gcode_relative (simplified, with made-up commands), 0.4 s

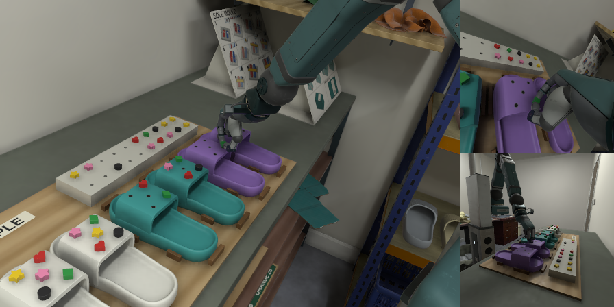R -96 -607 75, 7 -5 -100, -39 -92 2, 3, tips 17 33 106, 19 57 108, 6 45 64. Base. Camera 496 -75 518, -66 -57 -50, -71 68 16

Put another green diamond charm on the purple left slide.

G91 G1 X0.1 Y-0.2 Z-1.5 A0.0 B0.0 C0.0 S0.1
